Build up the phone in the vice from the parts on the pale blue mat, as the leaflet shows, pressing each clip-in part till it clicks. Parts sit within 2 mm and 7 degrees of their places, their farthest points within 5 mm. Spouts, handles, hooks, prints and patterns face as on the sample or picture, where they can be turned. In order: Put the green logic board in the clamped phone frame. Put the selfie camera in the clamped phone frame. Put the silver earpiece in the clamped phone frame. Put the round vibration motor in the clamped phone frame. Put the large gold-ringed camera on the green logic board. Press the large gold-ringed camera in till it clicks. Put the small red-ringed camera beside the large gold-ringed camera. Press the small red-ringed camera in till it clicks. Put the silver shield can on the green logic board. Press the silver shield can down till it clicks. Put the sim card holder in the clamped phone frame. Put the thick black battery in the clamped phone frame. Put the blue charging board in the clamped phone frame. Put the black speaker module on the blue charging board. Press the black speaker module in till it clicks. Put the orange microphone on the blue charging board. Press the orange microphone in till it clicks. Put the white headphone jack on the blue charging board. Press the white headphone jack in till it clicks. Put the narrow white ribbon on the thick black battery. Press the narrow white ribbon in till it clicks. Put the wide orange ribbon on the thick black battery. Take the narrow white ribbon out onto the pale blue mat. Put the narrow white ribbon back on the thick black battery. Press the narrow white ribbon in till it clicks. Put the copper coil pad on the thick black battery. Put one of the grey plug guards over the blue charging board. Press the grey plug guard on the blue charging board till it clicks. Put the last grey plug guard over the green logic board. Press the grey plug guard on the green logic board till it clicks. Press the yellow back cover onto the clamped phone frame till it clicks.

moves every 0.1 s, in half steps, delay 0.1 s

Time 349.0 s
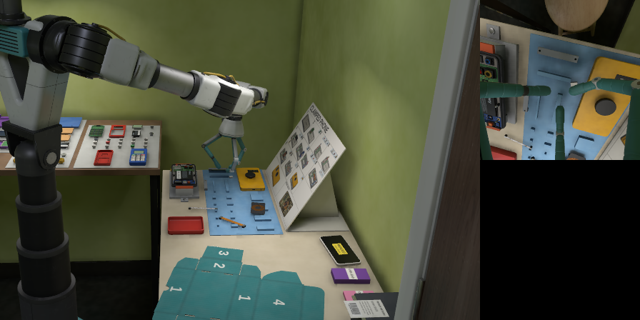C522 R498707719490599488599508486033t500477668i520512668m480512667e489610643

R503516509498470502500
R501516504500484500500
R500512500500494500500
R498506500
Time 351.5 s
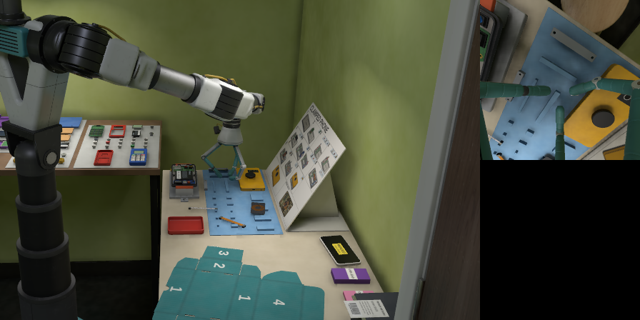C522 R500711716497600491599504511033t500477668i520512668m480512667e492611637

R502496510
hold
hold
hold
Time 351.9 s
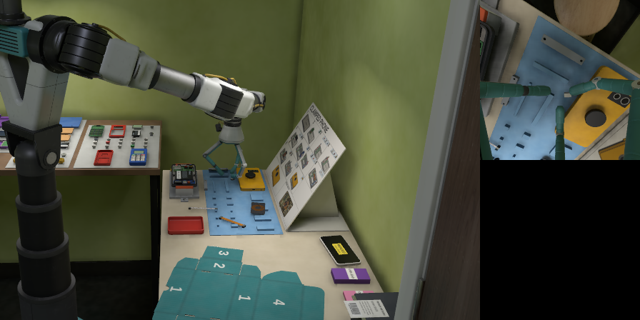C522 R501711718497600494600503508033t500477668i520512668m480512667e492611638

R493500493
R490502488502502498500
R486506484502504498500
R488508484504504499500
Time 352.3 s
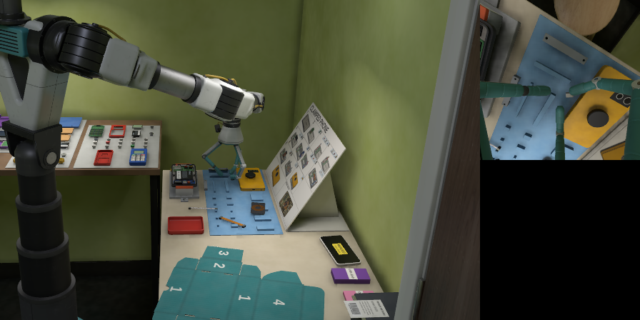C522 R500711716498600495600503507033t500477668i520512668m480512667e493612635

R492512487502504500500
R498512488
R500508486500502500500
R502500486
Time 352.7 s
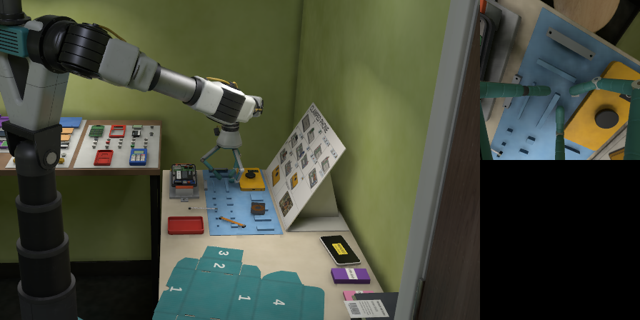C522 R499714714498600495600503506033t500477668i520512668m480512667e493613633

R500490490
R498480498502504498500
R504480513505518497500
R514484526507532497500
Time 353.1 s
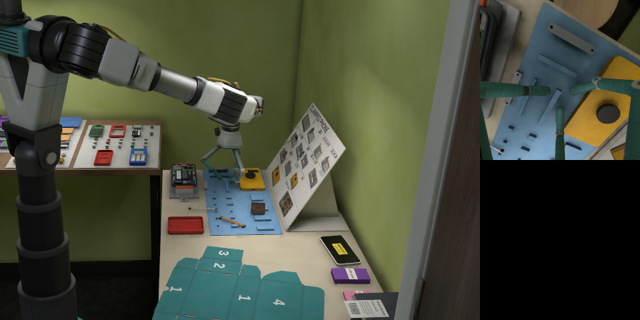C522 R500712714498600497600502502033t500477668i520512668m480512667e494612631

R516490529507534497500
R515494524505528497500
R508494513503518496500
hold
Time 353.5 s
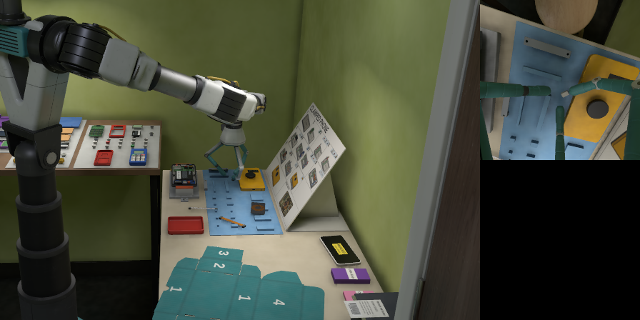C522 R503711718500600500599500484033t500477668i520512668m480512667e493612633

R498496502
hold
hold
R499496504508504499500t500494500i505502500m495503500
R503496507514510498500i505503500m494503500
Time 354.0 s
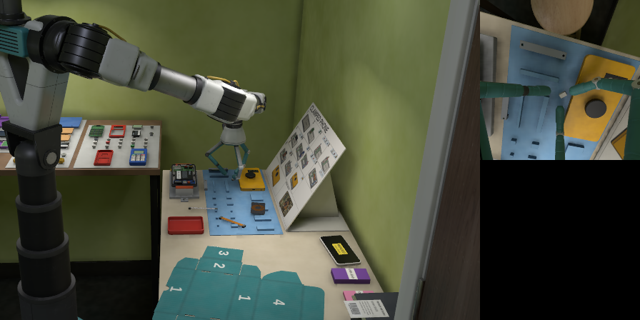C522 R503711719500600501598500482036t500475668i521512668m479512667e494612633

R507494509523518497500
R507496509527522498500i502501500
R506496511529522496500
R508494513531522497500
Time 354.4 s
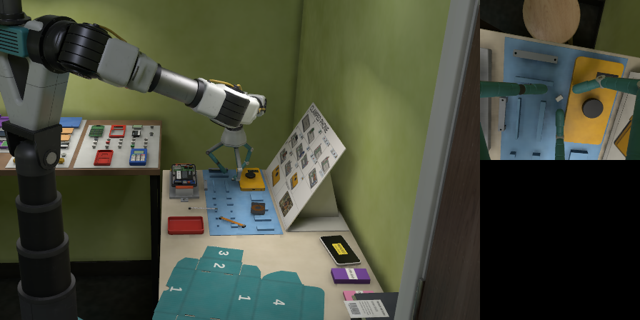C522 R505710722503599516596502471046t500471668i525515668m474515667e496613625

R506494513527520496500
R504496511523518497500
R501502506514510498500
R500508502
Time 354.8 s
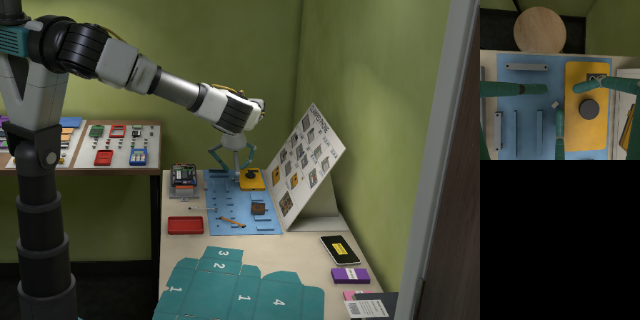C522 R507710725507595529592505461046t500471668i526515668m474515667e498614618

R498510502
R496510499
R496504501
R495500503
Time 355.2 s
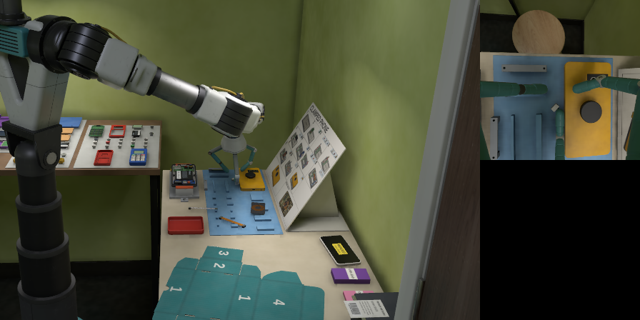C522 R507712725507595530592505461046t500471668i526515668m474515667e497615618

R491498507
R485498506
R481496505
R481496505
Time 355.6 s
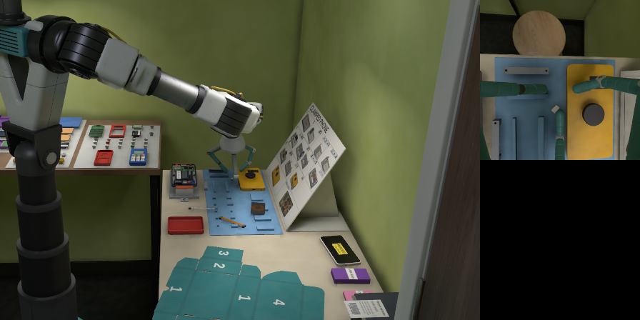C522 R505712726508595530592505461046t500471668i526515668m474515667e497616619

R483496506
R483498506
hold
R494494501
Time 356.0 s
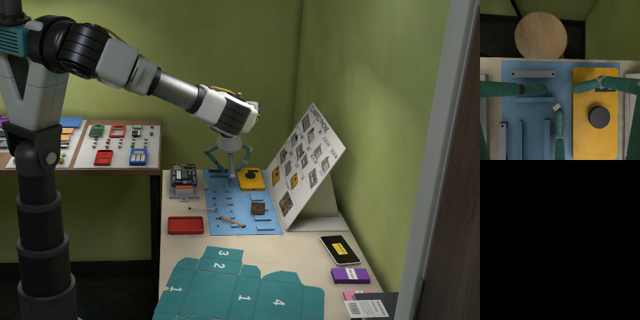C522 R503712728507595530592505461046t500471668i526515668m474515667e496616620

R498490498
R501484496
R503480492
R503478492
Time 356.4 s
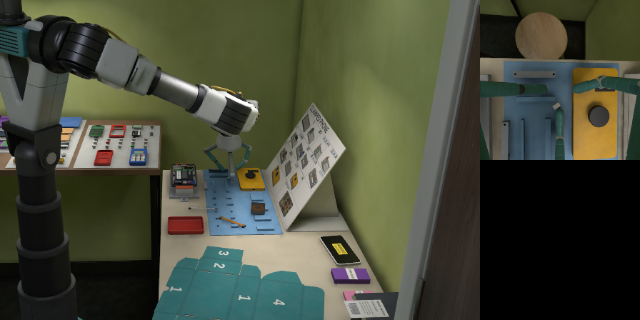C522 R503710727508595530592505461046t500471668i526515668m474515667e497615619

R501482492
R499488494
hold
hold
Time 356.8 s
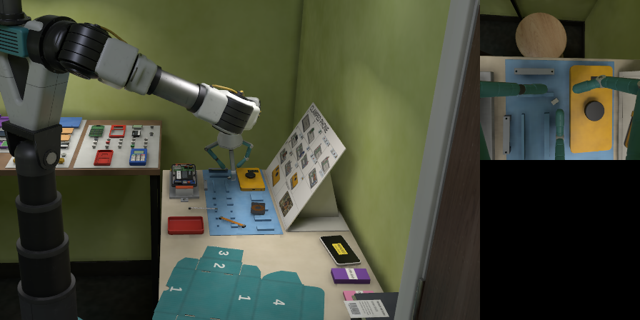C522 R504708726507595530592505461046t500471668i526515668m474515667e498614618

R496496499
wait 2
R497490495t500503500i497499500m502499500
R497484491500502500500t500505500i495497500m504498500
R496484489500508500500t500505500m504498500
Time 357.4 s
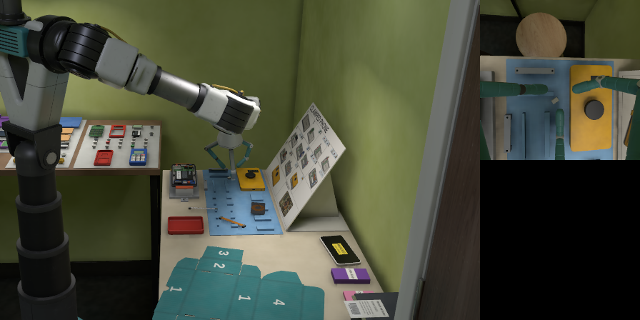C522 R503707725508595530592505460041t500474668i523513668m476514667e498613617

R493490491498516502500t500503499i497498499m503499499
R495494493496528501500t500509496i490494495m510494496
R494496497493538503500t500501500i499500500m501499500
R494496499493544503500t500498502i502501502
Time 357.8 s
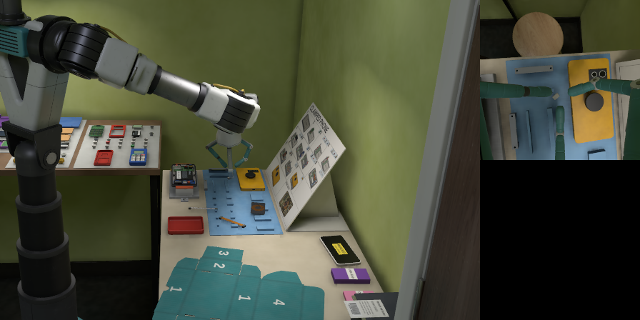C522 R503706724511596527585506447024t500481665i515509665m484509665e498613618

R494496499493546503500
R496496499493546503500m499501501
R496498499493546503500
R496498499493546505500
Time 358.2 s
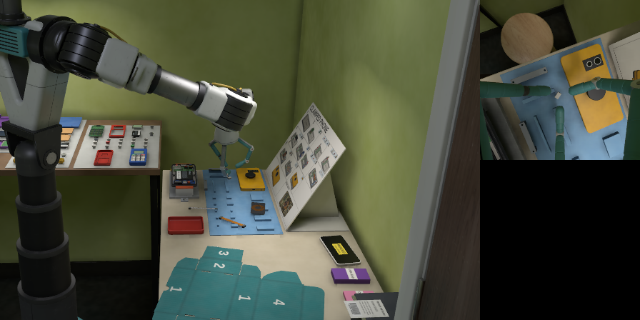C522 R503706723515597520566505425033t500477668i520511668m480512667e497613623

R496498497495546505500
R496496499495544505500
R498496498495544503500
R498496500495544503500
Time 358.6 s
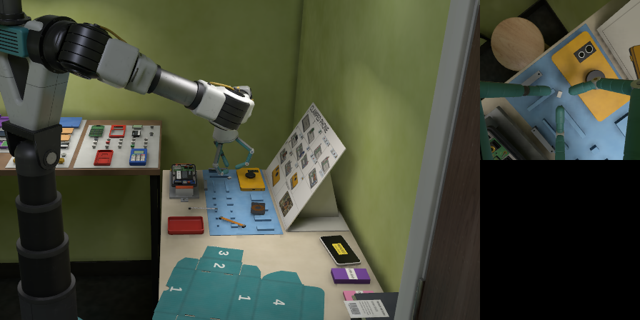C522 R503706723516598512542504409033t500477668i520511668m480512667e495614627

R496498499497546504500
R498498500497546506500
R496498497497546506500
R498498498499546506500
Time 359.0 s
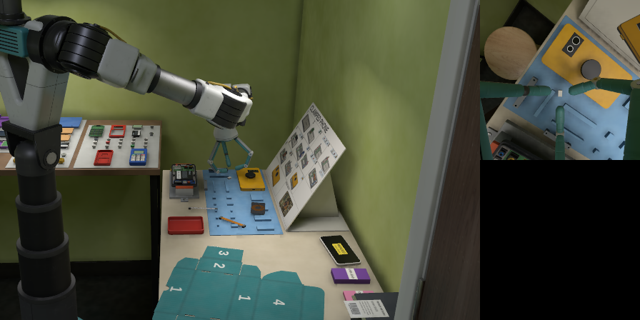C522 R503706722515599506515503401033t500477668i520511668m480512667e493615631

R498496498499544504500
R498498498499544504500
R496498499499544504500
R498498498499546506500
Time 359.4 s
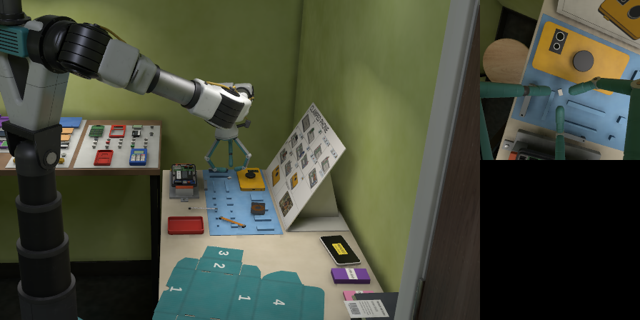C522 R503707722513599501486503401033t500477668i520511668m480512667e492615633

R498498498499546506500
R498498498501546504500
R496498497501544504500
R498498498501544504500
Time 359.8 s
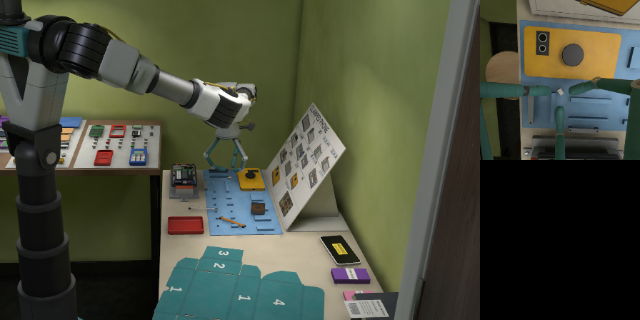C522 R503707721509600498459502409033t500477668i520511668m480512667e491616635

R498498498501546504500
R498500498502546502500
R499500496502546502500
R498500498502544502500
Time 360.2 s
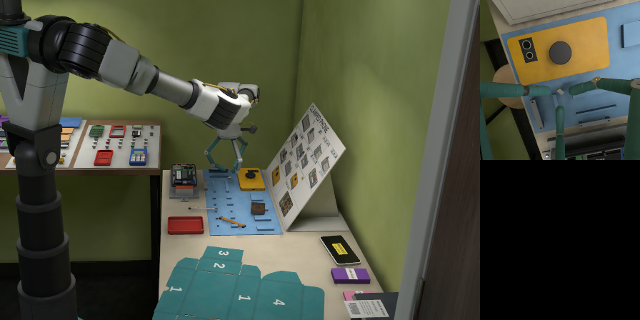C522 R503707721506600497435502424033t500477668i520511668m480512667e490617635

R496498497502544502500
R496500497502544502500
R498498498502546502500
R498498498504546503500
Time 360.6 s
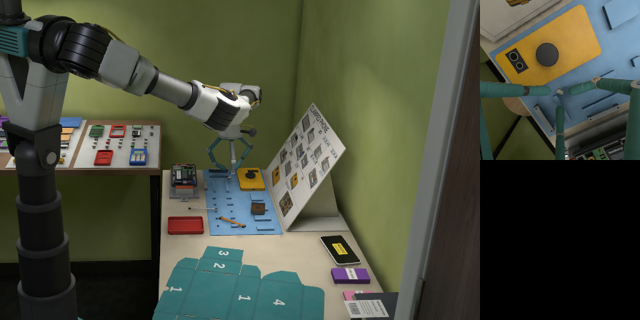C522 R503707720504600496416501446033t500477668i520511668m480512667e489618635

R498498498504546503500
R498500498502544502500
R498500498502544502500
R496500497502544500500e492514497
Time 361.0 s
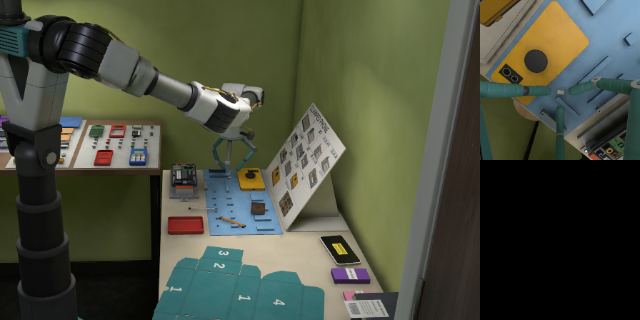C522 R503708720501600497404500471033t500477668i520511668m480512667e489619635

R496500497502546500500
R496500497502546500500
R498500498502546500500
R498502498502544500500
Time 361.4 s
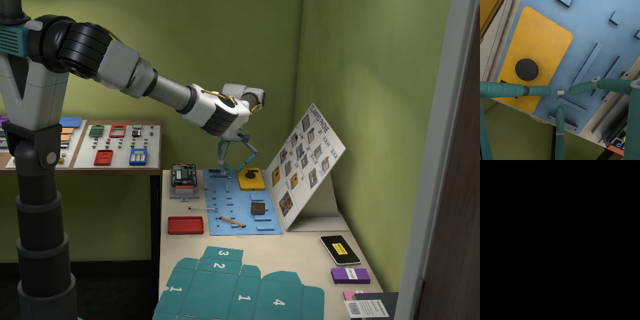C522 R502708720500600498400500500033t500477668i520511668m480512667e488621633

R498500498502544500500
R498498500502544500500
R496498499502546498500
R496500499500546498500
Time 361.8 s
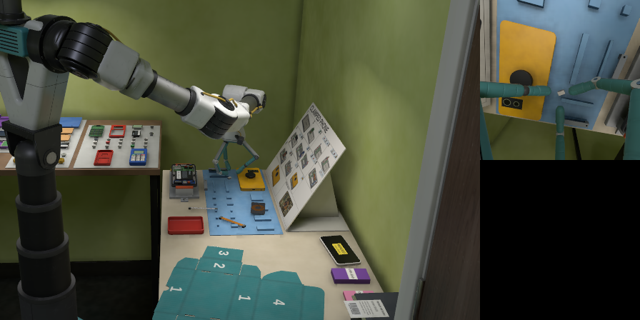C522 R503709720500600500404500528033t500477668i520511668m480512667e488622632

R496500497500546500500
R496500497500544500500
R498500498502544500500
R498500500502544500500
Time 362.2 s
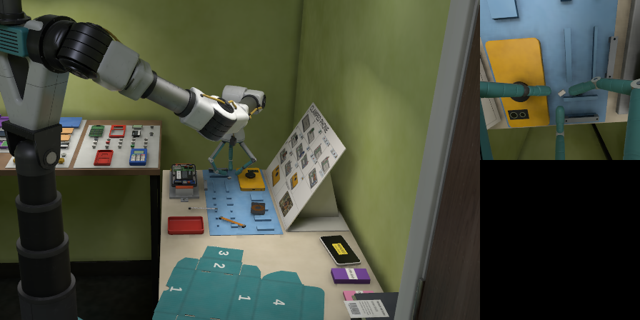C522 R502709720500600500415500553033t500477668i520511668m480512667e487624632

R498500500500546500500
R498500500500542500500
R496502499500538500500
R498508498500524498500
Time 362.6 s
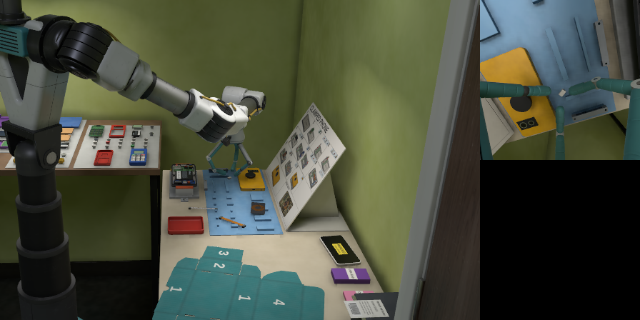C522 R503710720500600500433499574033t500477668i520511668m480512667e487625632

R496512497
hold
R498502500500500500500
hold
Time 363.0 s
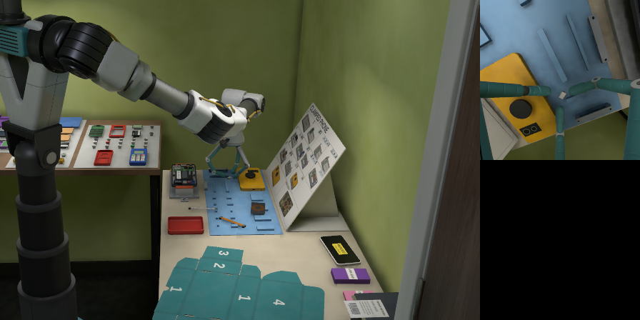C522 R502712720500600500436500577033t500477668i520511668m480512667e486625632

hold
hold
Rt500503500i497499500m502499500
Rt500503499i497498499m503498499
Rt500510494i488493493m511493494
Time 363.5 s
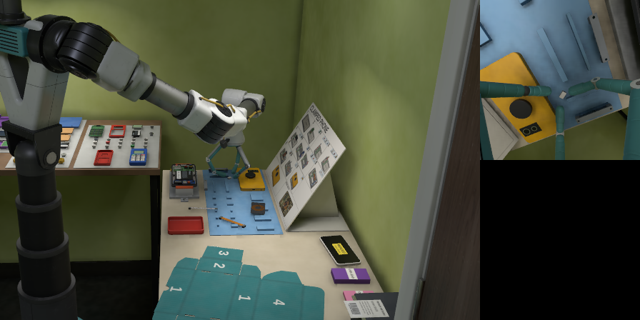C522 R503712720500600500436500577029t500479668i518510668m482511667e486625632

Rt500502499i498499499m501499499
Rt500507497i493496497m507496497
Rt500496504i505503504m496503504
Rt500496503m497502503
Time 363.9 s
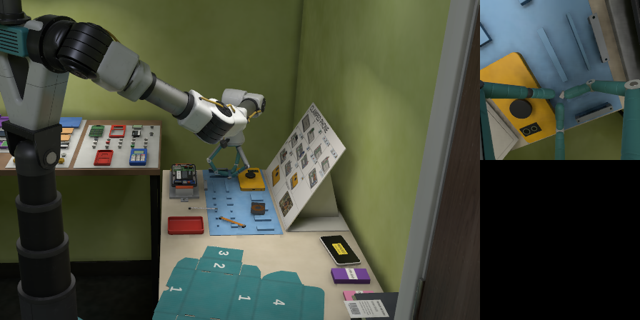C522 R503712720500600500436500577015t500486665i511506665m488507665e486625632

hold
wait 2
R496500497
R496504497
R496510497
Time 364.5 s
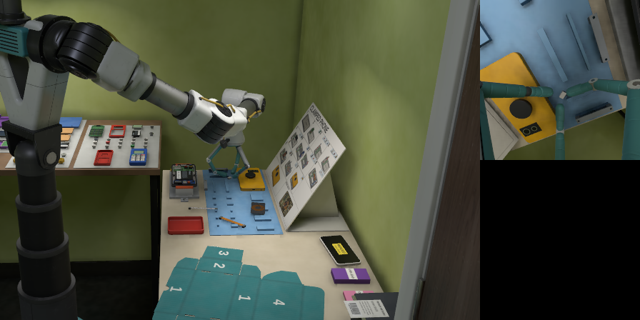C522 R502712720500600500436500577025t500481668i516509668m484510667e486626632

R498514500500498500500
R498514500
R498508502
hold
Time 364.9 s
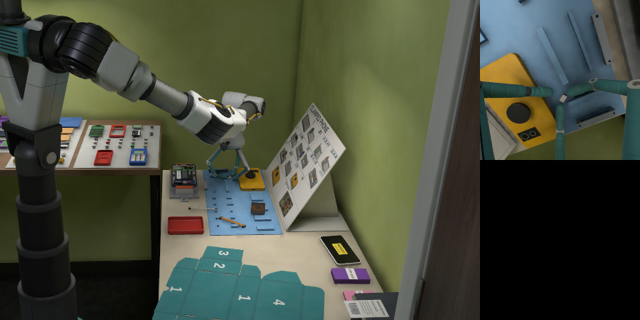C522 R503715719500600500436500577025t500481668i516509668m484510667e485626632

R496500499
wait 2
Rt500503500i498499500m502499500
R496498499t500505500i496497500m504497500
Ri496497500
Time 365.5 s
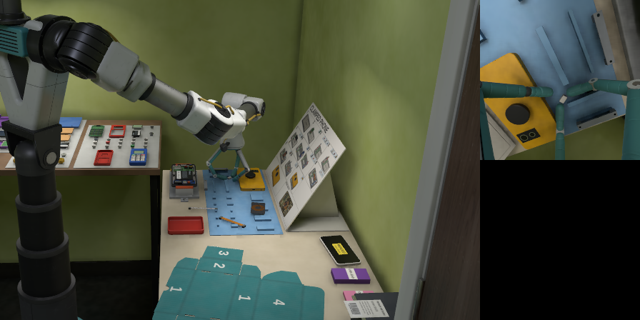C522 R503715719500600500436500577023t500482667i515509668m484509667e485626632

Rt500505500i496498500m504497500
Rt500501499i498500499m501499499
Rt500503498i496498498m503498498
Rm503498498
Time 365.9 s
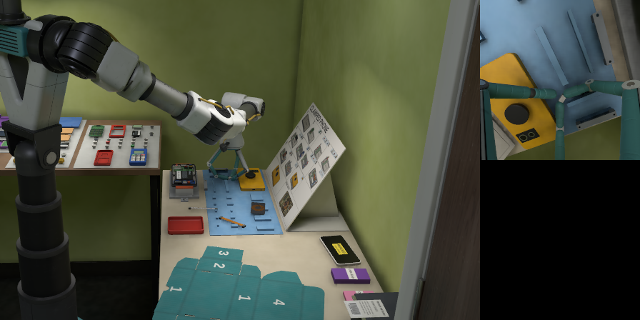C522 R502715719500600500436500577014t500487667i511506667m488507667e485626632

Rm504498498
Rt500501500
hold
Rm504499499
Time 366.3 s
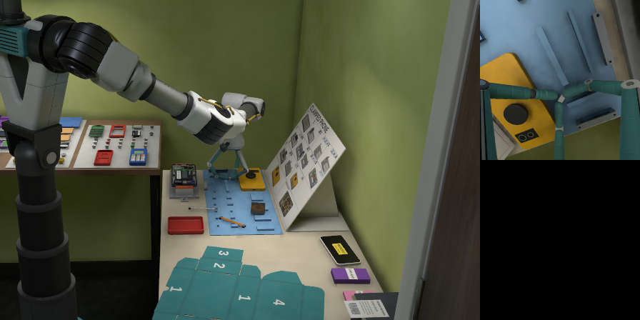C522 R502715719500600500436500577011t500490665i511505667m488505667e485626632

hold
hold
hold
hold
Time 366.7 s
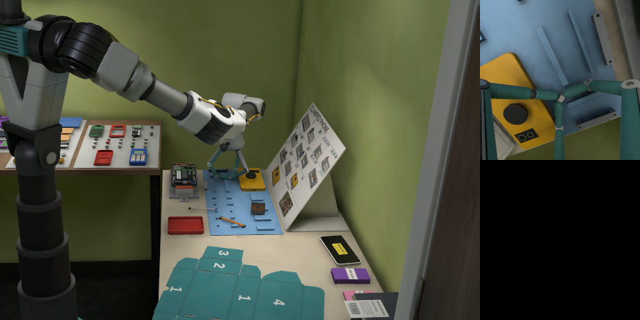C522 R502715719500600500436500577011t500490665i511505667m488505667e485626632

R498488500
R496476497500498500500
R487464490500486500500
R475458478500474500500
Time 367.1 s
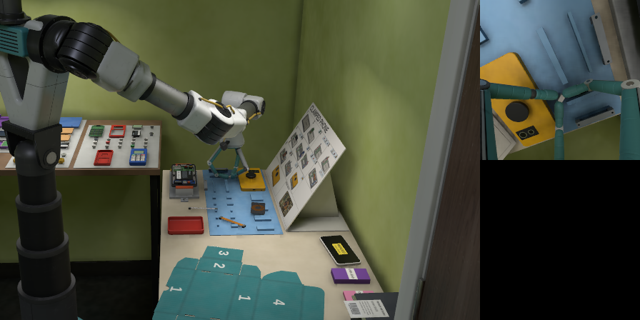C522 R502712719500600501434499575011t500490665i511505667m488505667e486626631

R463460464500464500500
R452466454500458500500
R449472448500456500500
R445476447500454500500
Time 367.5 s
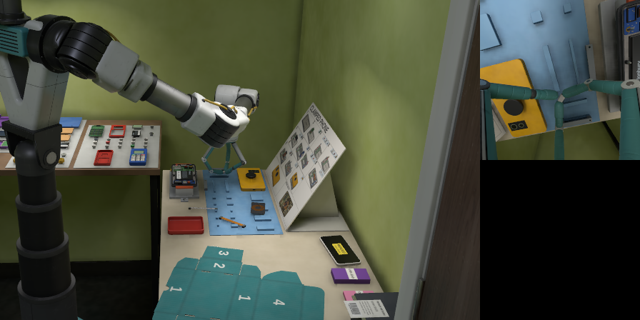C522 R495706712500600501418500557011t500490665i511505667m488505667e490625622

R445478447498454500500
R445480447498454500500
R445480449498456500500
R445480449500456502500
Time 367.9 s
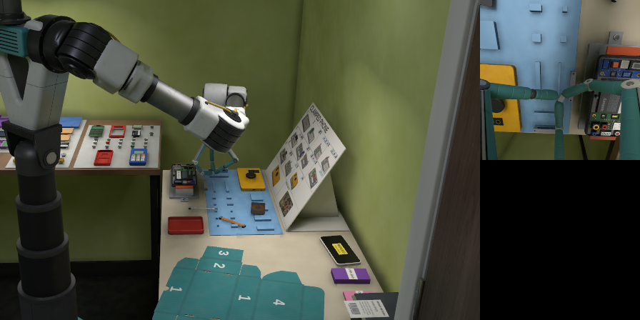C522 R485702702501600501405500531011t500490665i511505667m488505667e493624613

R445480447500456502500
R447484448498456502500
R449496450498456500500
R454508457498460500500
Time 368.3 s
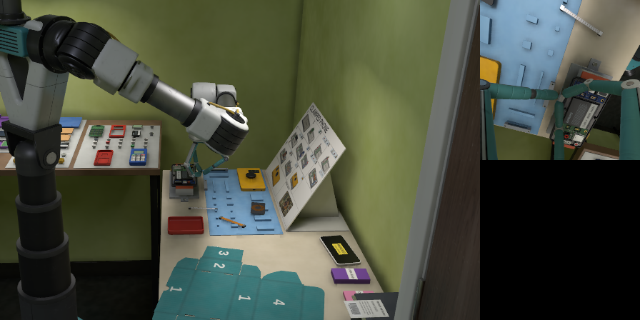C522 R476700693500600500400500504011t500490665i511505667m488505667e495623606

R468518471500472500500
R482522485
R493516495500494500500
hold
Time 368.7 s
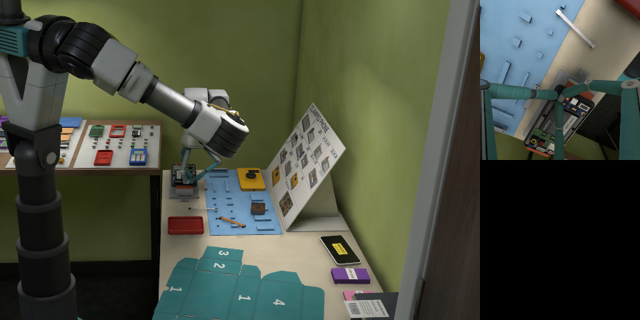C522 R472704689500600500400500491011t500490665i511505667m488505667e495624603

hold
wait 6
R498498502
hold
hold
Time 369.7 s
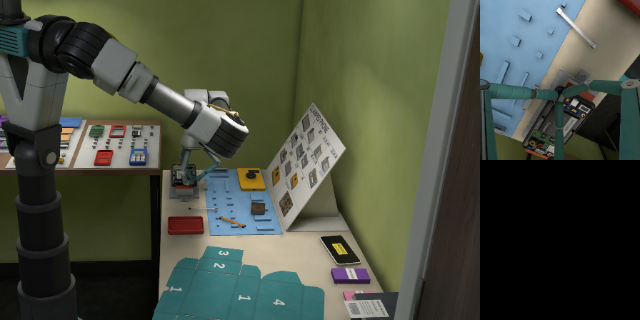C522 R472704690500600500400500491011t500490665i511505667m488505667e495624604

R498500500500500502500
hold
hold
hold
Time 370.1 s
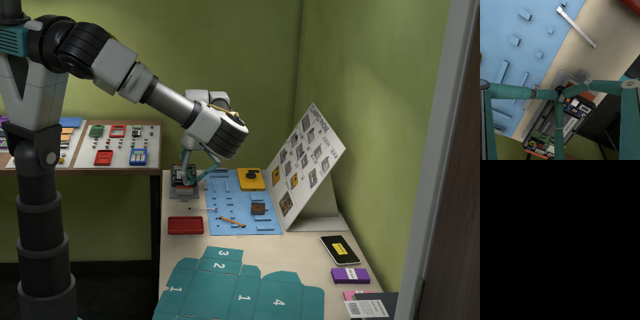C522 R472704690499600500400499491011t500490665i511505667m488505667e495624603

R498500500
R498502500
R498504500
hold
hold
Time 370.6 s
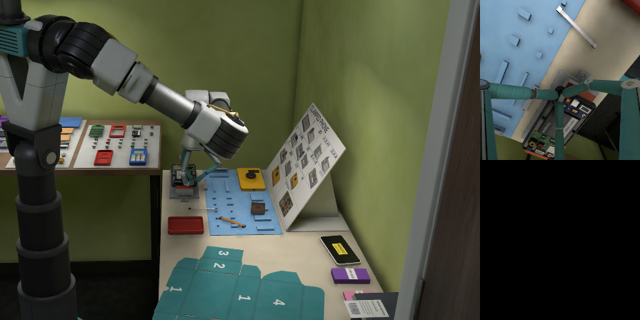C522 R472705690499600500400499491011t500490665i512505667m488506667e495624603

hold
hold
hold
R500496500t500498501i498501499m502500499
Rt500495502i501503500m499502500
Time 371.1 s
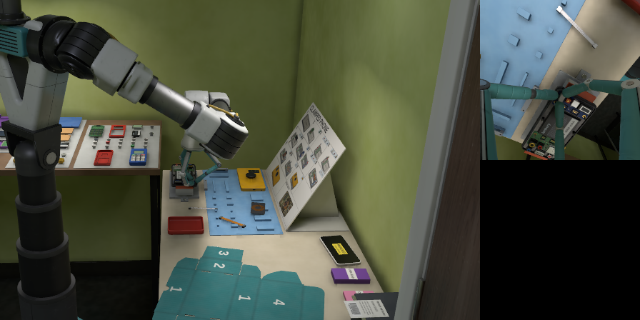C522 R472705690499600500400499491012t500489666i512505667m488506667e495624603

Rt500493502i503504501m497503501
R498494500m496502501
R498488500i503502500
R498486500i501501500
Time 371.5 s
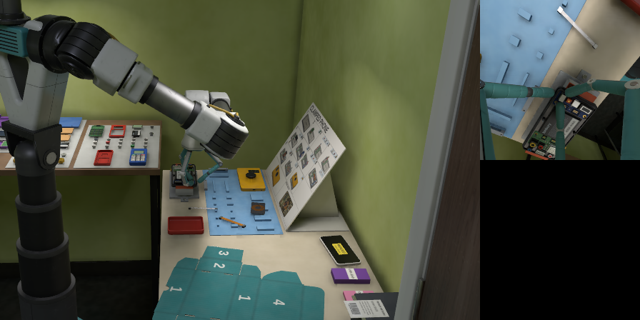C522 R473704690499600500400499491022t500483668i515509668m485509668e495624603

R498486500
R496490499
hold
hold
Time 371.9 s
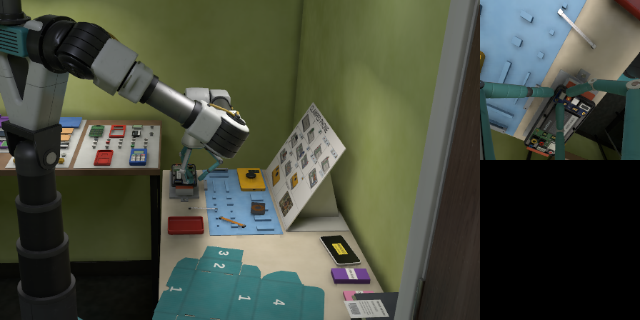C522 R473703690499600500400499491023t500482668i515509668m485509668e495623603

hold
R494498501t500505500i496497500m504498500
R492498501
Rt500505500i496497500m505497500
R494496499t500505500i495498500m504497500
Rt500505500i495498500m504497500
